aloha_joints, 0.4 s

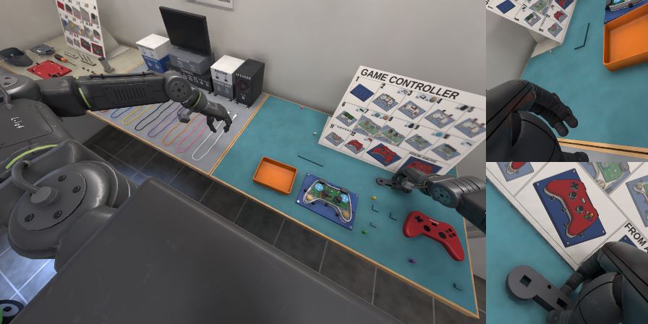R joints 72 59 -98 83 59 -31 37, 595 -339 13, 3 0 -100, 99 12 3, 9, tips 12 24 105, 13 54 106, 5 36 63, -9 34 55, -18 33 50. L joints 92 86 -106 118 98 -43 -25, 430 303 123, 0 0 -100, -64 77 0, 25, tips 12 -20 105, 20 -58 105, 5 -58 105, -8 -34 55, -18 -33 50. Torso joints 761. Base. Head 29 59. Camera 113 33 566, 45 25 -86, 48 -88 0
[1.601, 1.500, -1.842, 2.060, 1.719, -0.747, -0.439, 0.31, 0.012, -0.020, 0.105, 0.020, -0.058, 0.105, 0.005, -0.058, 0.105, -0.008, -0.034, 0.055, -0.018, -0.033, 0.050, 1.256, 1.024, -1.708, 1.453, 1.025, -0.544, 0.638, 0.11, 0.012, 0.024, 0.105, 0.013, 0.054, 0.106, 0.005, 0.036, 0.063, -0.009, 0.034, 0.055, -0.018, 0.033, 0.050, 0.761, 0.000, 0.000, 0.000, 0.502, 1.024]

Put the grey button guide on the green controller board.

[1.601, 1.500, -1.842, 2.060, 1.719, -0.747, -0.439, 0.31, 0.012, -0.019, 0.105, 0.020, -0.058, 0.105, 0.005, -0.058, 0.105, -0.008, -0.034, 0.055, -0.018, -0.033, 0.049, 1.256, 1.024, -1.708, 1.453, 1.025, -0.544, 0.638, 0.00, 0.014, 0.032, 0.103, 0.014, 0.046, 0.104, 0.005, 0.036, 0.060, -0.009, 0.034, 0.052, -0.017, 0.033, 0.048, 0.761, 0.000, 0.000, 0.000, 0.502, 1.023]
